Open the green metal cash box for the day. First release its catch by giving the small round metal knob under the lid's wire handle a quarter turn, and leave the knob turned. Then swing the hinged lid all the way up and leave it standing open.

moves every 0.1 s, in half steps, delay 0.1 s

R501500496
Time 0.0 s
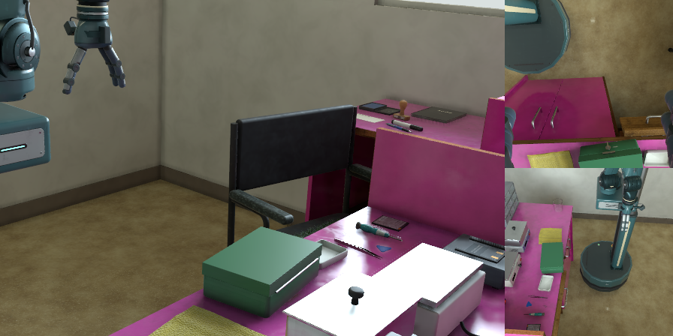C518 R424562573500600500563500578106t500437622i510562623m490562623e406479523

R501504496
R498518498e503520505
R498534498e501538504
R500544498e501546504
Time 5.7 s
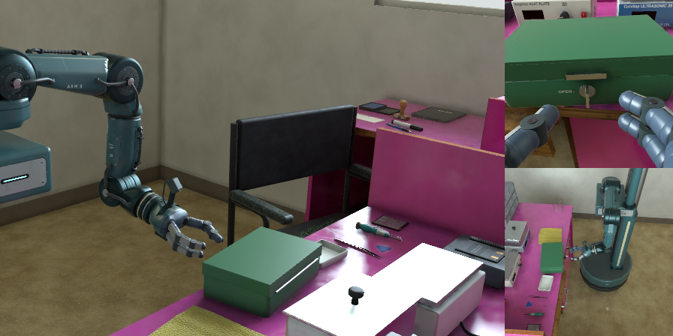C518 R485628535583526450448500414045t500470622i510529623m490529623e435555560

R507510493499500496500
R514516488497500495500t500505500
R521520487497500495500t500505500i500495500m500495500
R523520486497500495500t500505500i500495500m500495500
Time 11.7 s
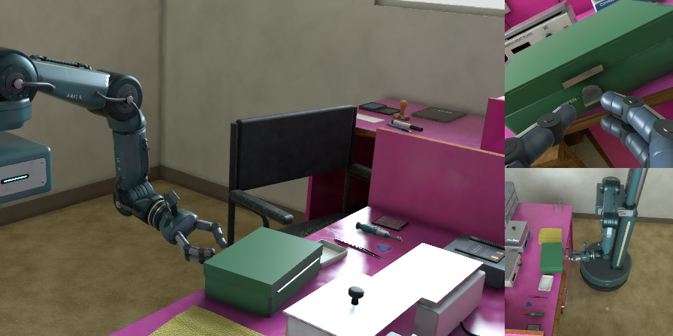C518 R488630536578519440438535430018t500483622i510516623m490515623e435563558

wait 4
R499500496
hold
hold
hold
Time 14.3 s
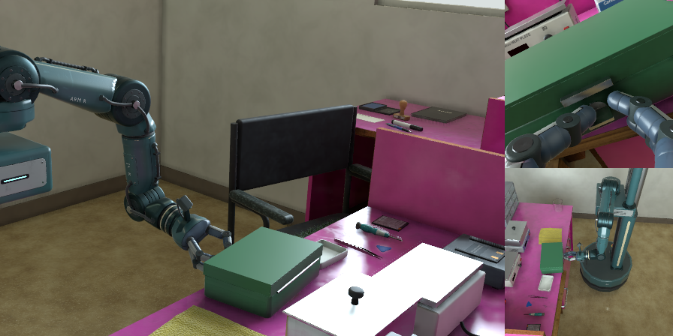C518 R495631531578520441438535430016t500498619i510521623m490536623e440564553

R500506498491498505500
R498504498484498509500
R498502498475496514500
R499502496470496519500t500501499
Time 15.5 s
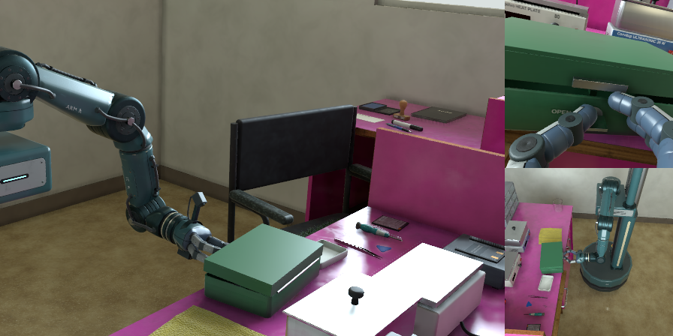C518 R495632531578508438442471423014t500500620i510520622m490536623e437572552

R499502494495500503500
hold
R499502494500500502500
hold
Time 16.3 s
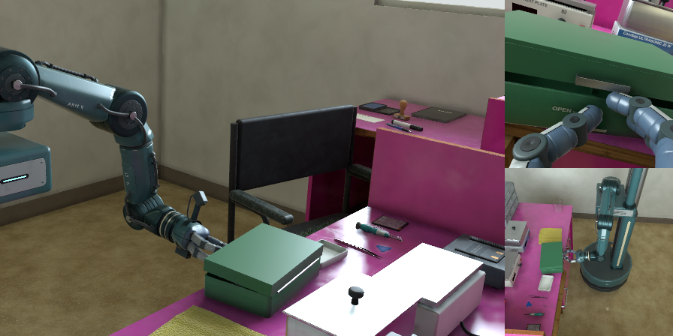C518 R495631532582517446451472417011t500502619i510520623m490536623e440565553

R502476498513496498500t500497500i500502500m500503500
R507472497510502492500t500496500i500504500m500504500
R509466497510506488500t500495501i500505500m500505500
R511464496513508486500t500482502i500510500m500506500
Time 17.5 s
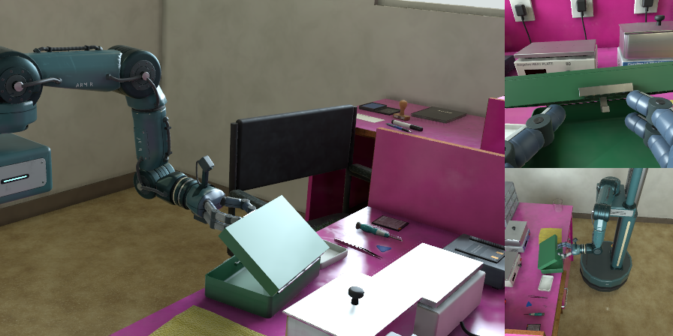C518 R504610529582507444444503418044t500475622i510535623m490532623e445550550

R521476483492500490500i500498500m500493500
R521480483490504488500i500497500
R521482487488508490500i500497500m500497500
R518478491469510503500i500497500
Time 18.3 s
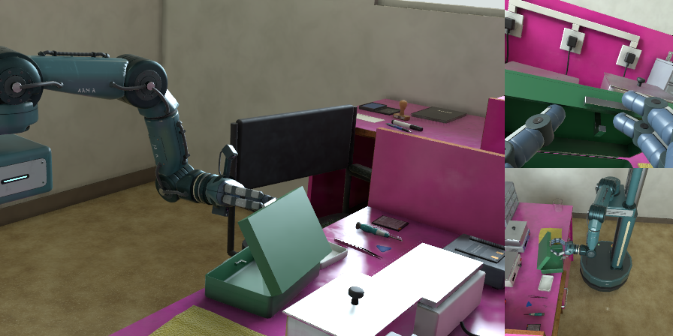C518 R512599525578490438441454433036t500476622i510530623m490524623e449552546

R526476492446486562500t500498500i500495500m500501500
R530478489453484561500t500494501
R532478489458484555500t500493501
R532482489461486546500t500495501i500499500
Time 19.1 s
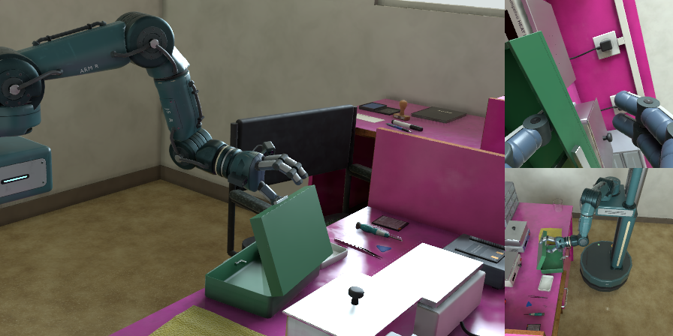C518 R525593522586516452502404472038t500473622i510525623m490524623e453533535

R502498498497498504500
hold
hold
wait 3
R496498499
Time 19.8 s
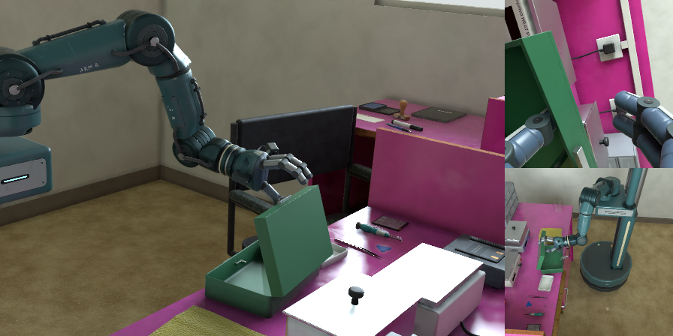C518 R526593522587517453504404473037t500474622i510525623m490524623e453532535

hold
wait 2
R496500499498500500500t500505500i500495500m500495500
R496504501496500497500
R496504501t500505500i500495500m500495500
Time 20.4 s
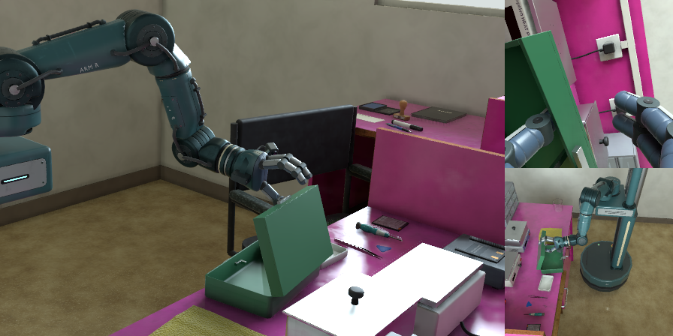C518 R525594523587516453504404474033t500476622i510524623m490523623e453533536

R498504502498498500500t500506500i500495500m500495500
R498502500496498499500t500506500i500495500m500495500
R498502500496500501500t500506500i500495500m500495500
R498504500496500501500t500506500i500495500m500495500
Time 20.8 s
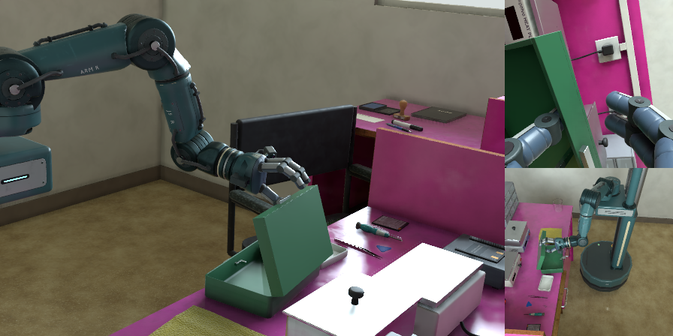C518 R525595523587514453503403477020t500483622i510518623m490517623e453535536

R498504500496500501500t500506500i500495500m500495500
R498502500496498501500t500506500i500495500m500495500
R498502500498498502500t500506500i500495500m500495500
R500504498498500502500t500504500i500495500m500495500
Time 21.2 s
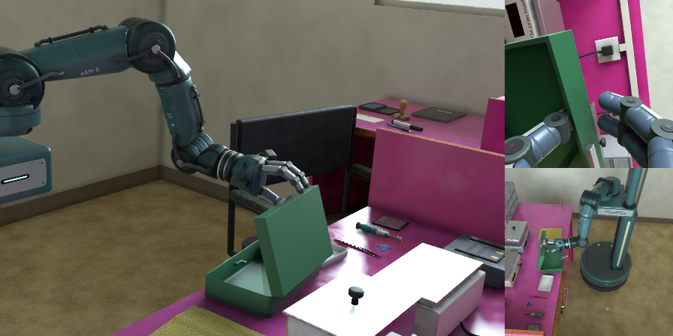C518 R525596524587514453504402479010t500488623i510513623m490512623e453536536

R503502496498500502500t500500499i500495500m500495500
R507500493497500504500i500495500m500499499
R514496488501500504500i500495500m500499499
R523496486505500507500t500501500i500499500m500497499
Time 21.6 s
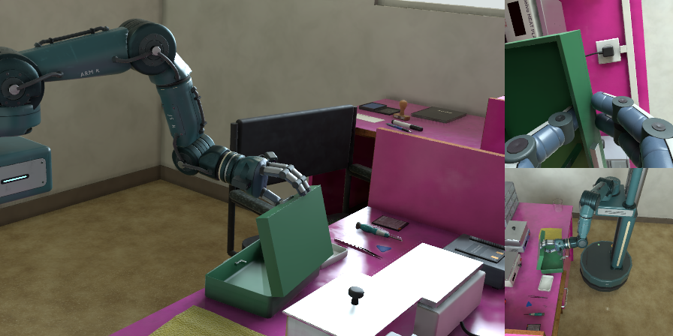C518 R526596523587515453506402481005t500490622i510508624m490511624e454536535

R527496483506498509500t500504499i500498498m500495498
R530496479506498513500i500498498
R530498477507500516500
R530500481509500516500m500496499
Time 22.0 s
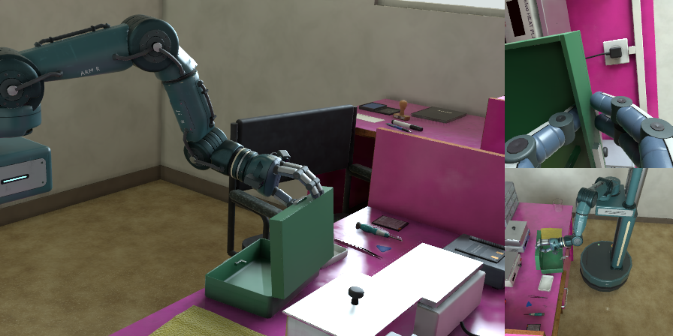C518 R533596519586524454515404477002t500492622i510507623m490510623e456533530

R527500483509500516500
R521502483508500514500
R517502487506500511500
R510500490505500507500
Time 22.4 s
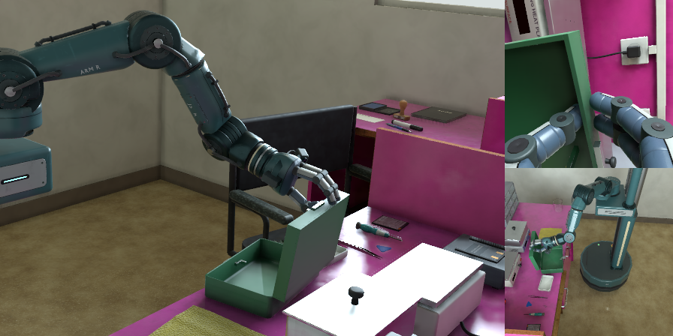C518 R538596516583535456524407472002t500492622i510507623m490509623e457532526

R505500493503500505500
hold
hold
hold
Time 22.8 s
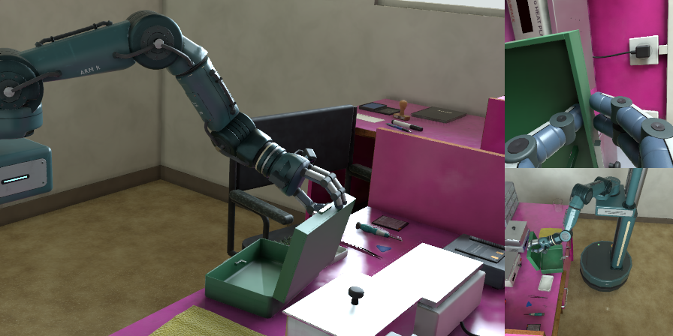C518 R540597515581539456528409469001t500492622i510507623m490509623e458532524

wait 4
R494496499t500501499i500499500m500498499
R494494499t500499500i500499500m500499500
R494494501t500499500i500502500m500502500
R494496501t500498500i500504500m500504500
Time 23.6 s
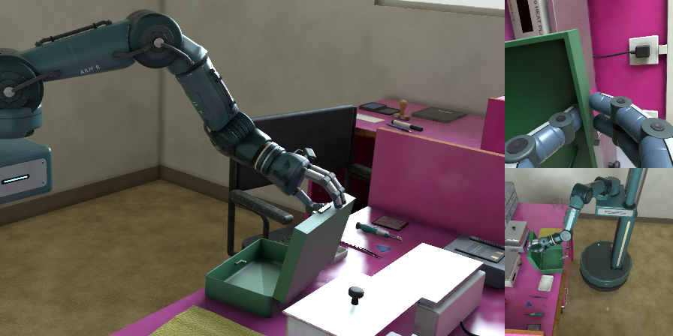C518 R540597515581539456528409469002t500491622i510507623m490509623e458531524

R489496504t500497500i500505500m500505500
R484496507t500492500i500509500m500508500
R473492514t500484500i500516501m500515500
R464486518t500480500i500520501m500518500
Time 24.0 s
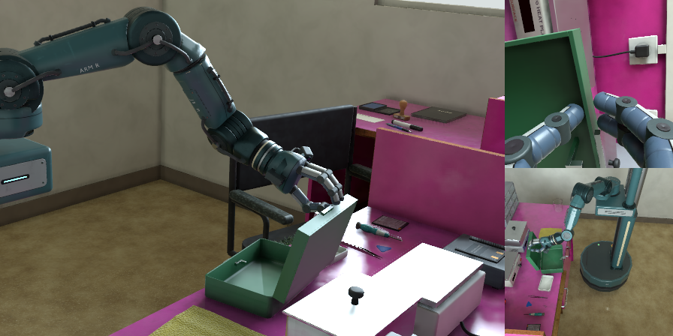C518 R538596516581539456528409469011t500488622i510511622m490514623e457530525

R453480526
R441476532t500491500
R435470535
R435466537
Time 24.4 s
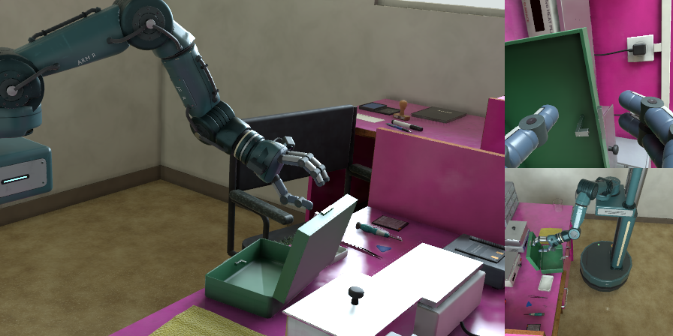C518 R527592522581539457528409469048t500468622i510530624m490531623e450521531

R439468534
R446472527
R460478521
R473484514
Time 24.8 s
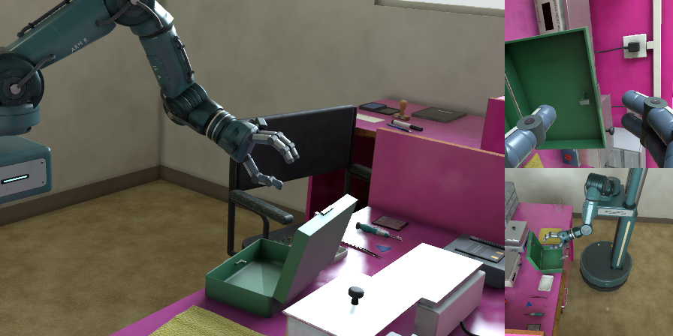C518 R515585530581539457528409469049t500468622i510531623m490531623e442514536

R485492505
hold
hold
hold
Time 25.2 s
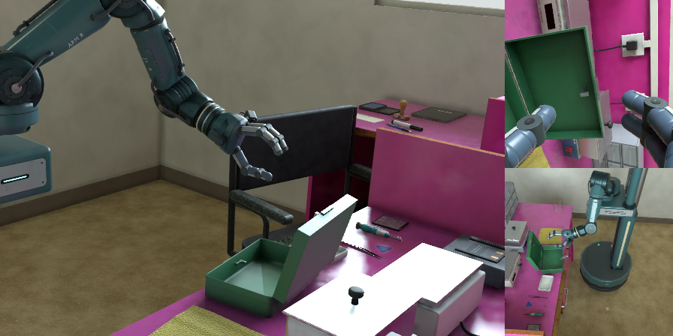C518 R513584531581539456528409469049t500468622i510531623m490531623e441513536

hold
hold
R500500498
R502500498
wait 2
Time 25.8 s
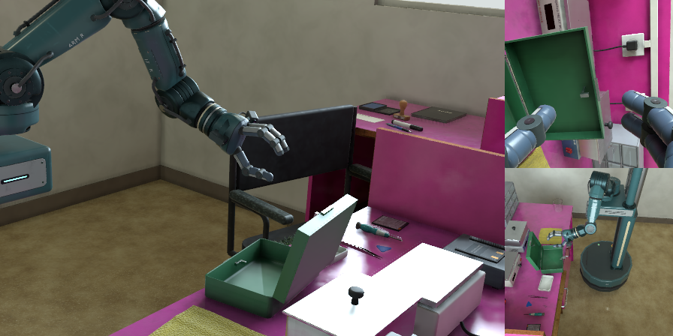C518 R513584531581539456528409469049t500468622i510531623m490531623e441514536

hold
hold
hold
hold
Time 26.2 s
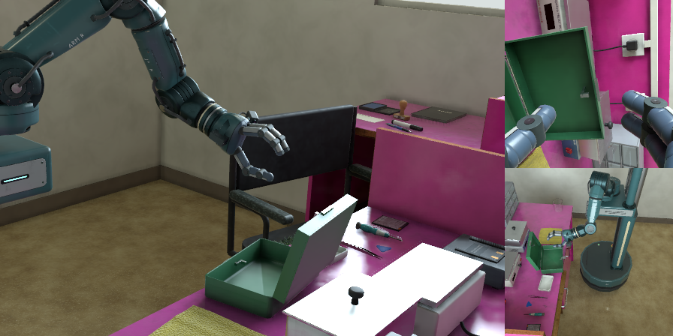C518 R513584531581539456528409469049t500468622i510531623m490531623e441514536

hold
hold
hold
hold
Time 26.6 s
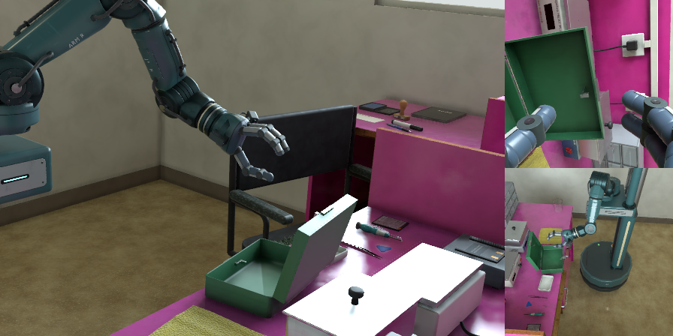C518 R513584531581539456528409469049t500468622i510531623m490531623e441514536

done
